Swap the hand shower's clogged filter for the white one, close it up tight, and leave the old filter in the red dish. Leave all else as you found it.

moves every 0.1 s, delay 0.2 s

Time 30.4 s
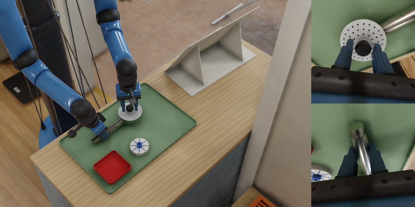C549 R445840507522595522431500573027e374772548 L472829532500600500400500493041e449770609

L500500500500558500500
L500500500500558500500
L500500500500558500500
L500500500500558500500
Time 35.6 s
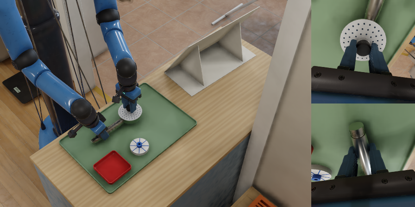C549 R445840507522595522431500573027e374772548 L472828532500600500416500554028e449770609

L500499501500467500500
L500500501500489500500
hold
hold
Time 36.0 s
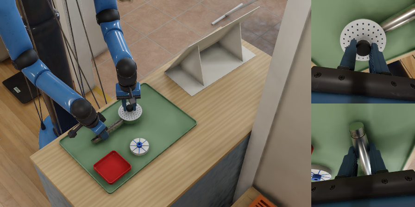C549 R445840507522595522431500573027e374772548 L472828532500600500400500494031e449770609

L499499500
hold
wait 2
L501500500500525500500
L501500500500549500500
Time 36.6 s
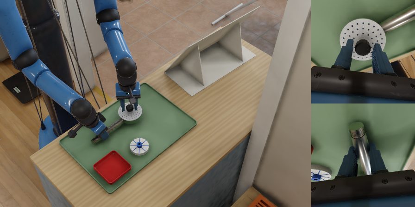C549 R445840507522595522431500573027e374772548 L472828532500600500400500493040e449770609

L500500500500557500500
L500500500500557500500
L500500500500558500500
L500500500500558500500
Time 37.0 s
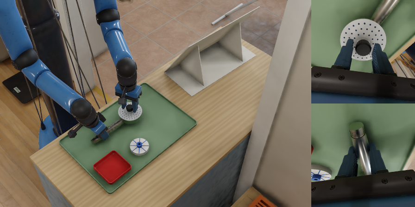C549 R445840507522595522431500573027e374772548 L472828532500600500413500550040e449770609

L500500500500558500500
L500500500500558500500
L500500500500557500500
L499500501501557500500
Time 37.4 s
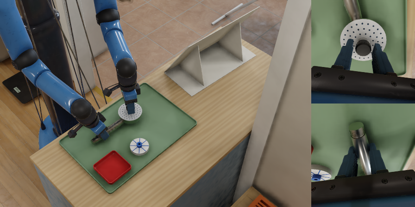C549 R445840507522595522431500573027e374772548 L472828532500600500485500599040e449770609

L499499501501557500500
L500499500500554501460
L501500500500535501500
L500500500500511500500
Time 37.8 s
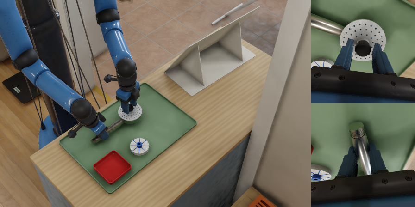C549 R445840507522595522431500573027e374772548 L472828532500600500566500575040e449770609

L500500500500479499500
L500500500500454500500
L500500500500444500500
L500499500500442500500
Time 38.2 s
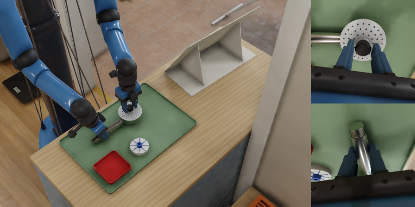C549 R445840507522595522431500573027e374772548 L472828532500600500578500563030e449770609

L500499500500442500500
L500500500500441500500
L500499500500441500500
L500499500500442499500
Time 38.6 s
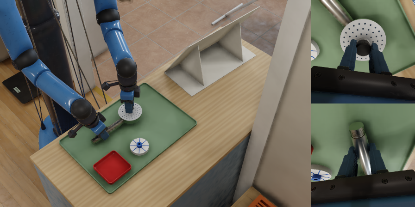C549 R445840507522595522431500573027e374772548 L472828532500600500502500600029e449770609

L500499500500442499500
L500499500500441500500
L500497500500441500500
L500496500500446500500
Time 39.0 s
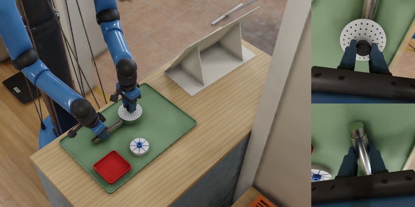C549 R445840507523595521431500573027e374772548 L472828532500600500423500564029e449770609

L500497500500467500500
L500499500501489500500
hold
L499500500500500500500
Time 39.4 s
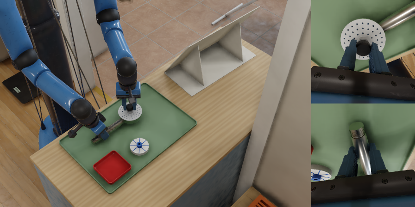C549 R445840507522595521431500573027e374772548 L472827532500600500400500495029e449770609

hold
L500499501
L500497501
L501494501
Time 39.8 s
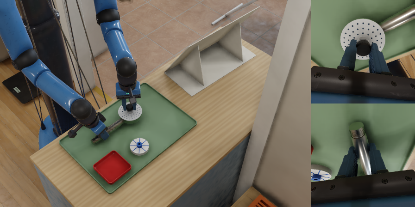C549 R445840507522595522431500573027e374772548 L472827532500600500400500494029e449770609

L505492503
L512491507
L521495514
L528501519
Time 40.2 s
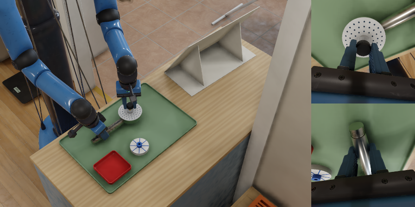C549 R445840507522595521431500573027e374772548 L473825533500600500400500494029e450770609

L533504522
L533506522
L526507518
L519508513
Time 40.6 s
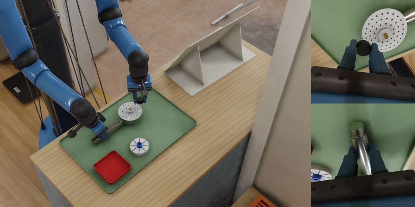C549 R445840507522595522431500573027e374772548 L485825540499600500400499494029e451771613

L513512509
L509517506
L504523503
L502527501
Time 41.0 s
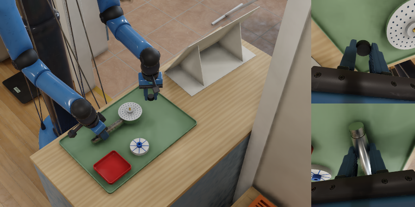C549 R445840507522595521431500573027e374772548 L494829546500600500400500494029e453771615

L501523500
L500516500500500500520
hold
L499501500
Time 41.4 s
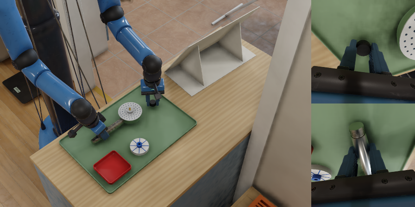C549 R445840507522595521431500573027e374772548 L495840547500600501400500494029e453771614

L500500500
hold
hold
L500500500
hold
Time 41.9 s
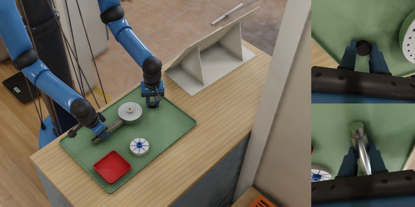C549 R445840507522595521431500573027e374772548 L495842547500600501400500494029e454771614

hold
hold
hold
hold
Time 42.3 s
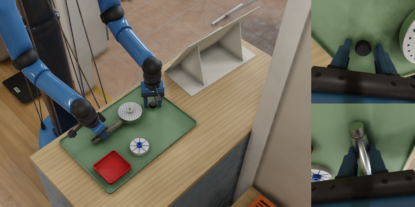C549 R445840507522595521431500573027e374772548 L495842547500600501400500494049e454771614

L500484500
L499468500
L497467498
L494473496500500500500
L490480493
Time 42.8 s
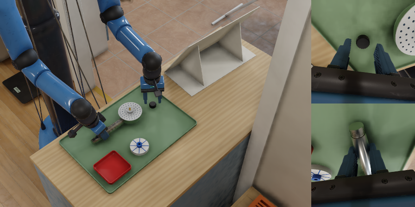C549 R445840507522595521431500573027e374772548 L495833547500600500400500494049e453771615

L485486490
L477492485
L469497480
L466499477
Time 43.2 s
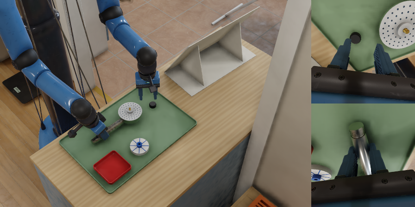C549 R445840507522595521431500573027e374772548 L489825543500600500400500494049e452771614

L467501478
L474506483
L484512489
L493517495
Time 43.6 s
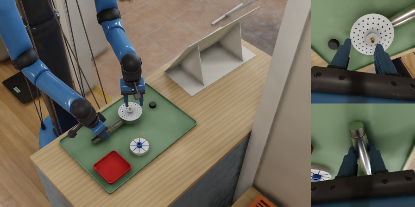C549 R445840507522595521431500573027e374772548 L475825534500600500400500494049e450770610

L498517499
L500511501
hold
hold
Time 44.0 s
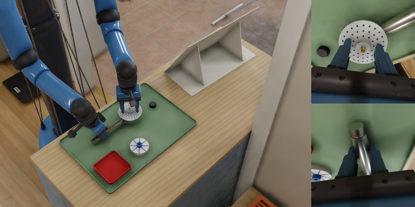C549 R445840507522595521431500573027e374772548 L472832532500600500400500494049e450770609

R500500500500500500519 L500499500500500500460
L500499500500500500460
L500500500500500500460
hold
L500500500500500500461
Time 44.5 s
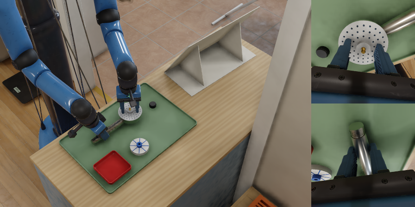C549 R445840507522595522431500573037e374772548 L472832532500600500400500494049e449770609

hold
L500498500
L500492500
R499497500499500500500 L499486500
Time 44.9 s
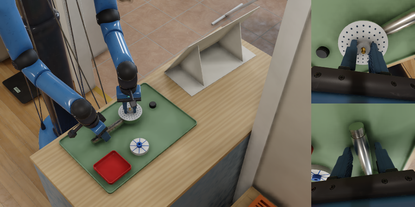C549 R445840507522595521431500573046e374772548 L472832532500600500400500494027e450770609

R499486500498500502500 L499483500
R500475500496500504500 L501483501500499500500
R502473502495500505500 L506485502500496500500
R505478506495500505500 L511488505500494500500
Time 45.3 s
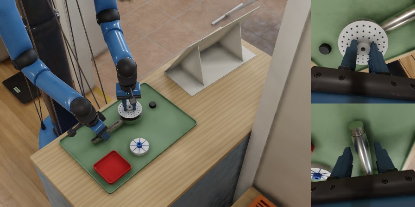C549 R445838507521596520431500573046e374772549 L472827532500600500400500494026e449770609

R511484511496500505500 L520494508500493500500
R516490515496500505500 L529499511500492500500
R523495522495500505500 L537501514500492500500
R530498529495500505500 L542502517500493499500
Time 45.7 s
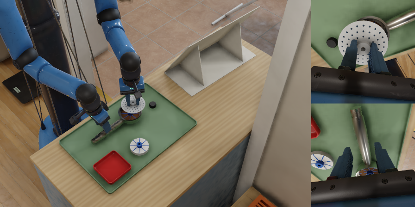C549 R448828510514598513431500573046e375772549 L477822534500600500401500486026e451770609

R535500533496500505500 L543502517500493499500
R536500535496500504500 L542502517500493500500
R532499531496500504500 L536502515500493500500
R526499525496500504500 L528501511500493499500
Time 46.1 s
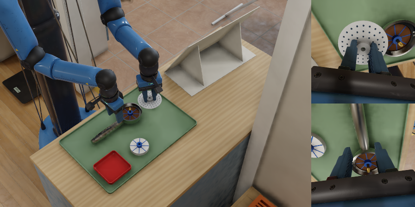C549 R460827521506600506432500573046e383771549 L495823541500600500403500474026e455770610

R514499514 L515500506
R504500505499500501500
R499500500500500500500
L499499499500499500500
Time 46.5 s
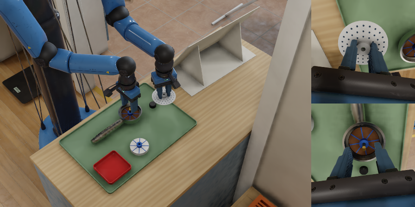C549 R472826532500600500432500573046e394768550 L508824546500600500406500465026e459769609

hold
hold
R501512501500500500490 L500500501
R500523501
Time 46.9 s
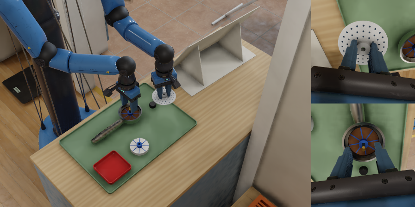C549 R472826532500600500432500573046e394768550 L507824545500600500406500465026e459769609

R499522501
R499516500
R500508500
R500502500
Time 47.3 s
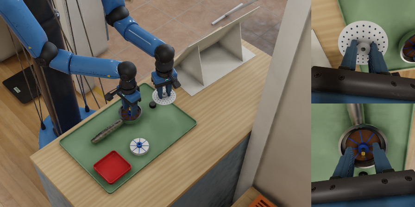C549 R472834532500600500432500573036e394768550 L507824546500600500406500465026e459769609

hold
R500500500500500500464
hold
hold
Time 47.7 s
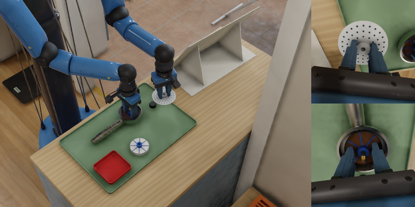C549 R472836532500600500432500573036e394768550 L507824546500600500406500465026e459769609

hold
R499498501
R499490501
R500482500
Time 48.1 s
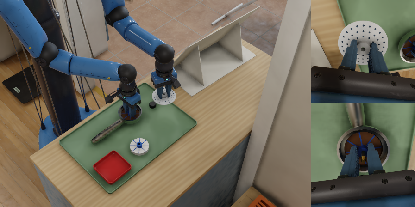C549 R472836532500600500432500573021e394768550 L507824546500600500406500465026e459769609

R500479500
R500478500
R500478500
R500479499
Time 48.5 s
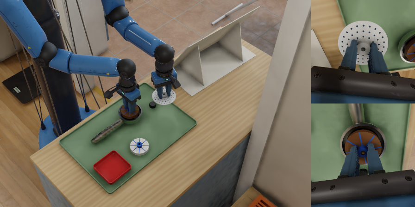C549 R472829532500600500432500573021e394768550 L507824546500600500406500465026e459769609

R498483492
R496488483
R494494471
R491500460
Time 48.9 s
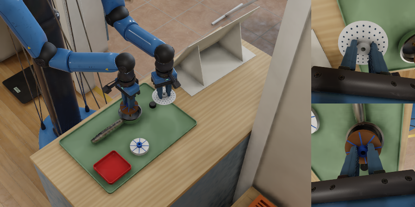C549 R471820530500600500432500573021e394768550 L507824546500600500406500465026e459769609

R489504454
R489506452
R489506452
R489506452
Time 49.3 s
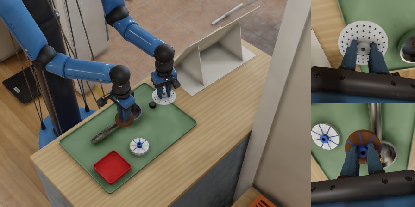C549 R467821512500600500432500573021e394767545 L507824546500600500406500465026e459769609

R490507452
R489507452
R489507452
R490506454
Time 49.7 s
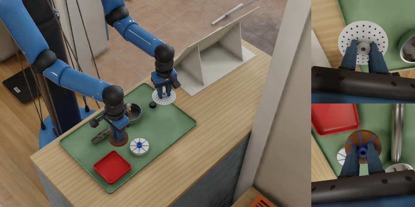C549 R462824490500600500432500573021e396765537 L507824546500600500406500465026e459769609

R491505460
R492504468
R496502482
R499500495
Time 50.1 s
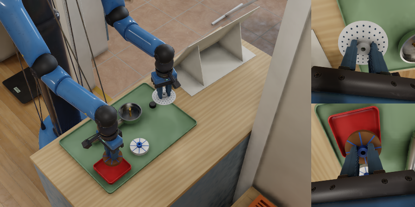C549 R457827471500600500432500573021e398761526 L507824545500600500406500465026e459769609

hold
hold
hold
hold
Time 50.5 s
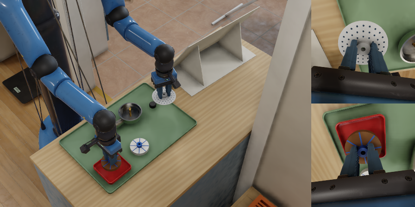C549 R456827468500600500432500573021e399759523 L507824546500600500406500465027e459769609

R500512500
R500523499
R500521499
R500515500500500500525
R500508500
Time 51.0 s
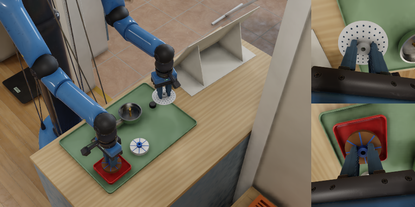C549 R456832468500600500432500573021e400758523 L507824546500600500406500465027e459769609

hold
hold
hold
hold
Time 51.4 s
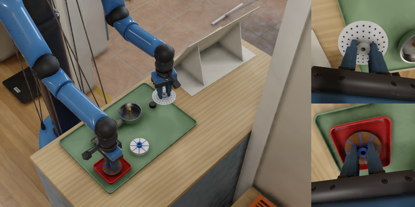C549 R457837468500600500432500573021e401757522 L507824545500600500406500465027e459769609

hold
hold
R500490501
R502480503
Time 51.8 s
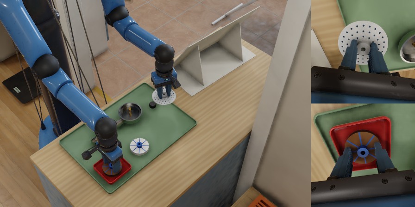C549 R457837468500600500432500573046e401758522 L507824546500600500406500465027e459769609

R508482508
R514489514
R522495522
R530498530
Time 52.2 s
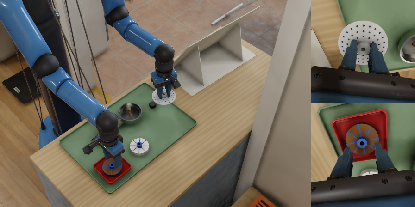C549 R459830470500600500432500573046e401759523 L507824546500600500406500465027e459769609

R535500535
R536500535
R532500532
R526500526
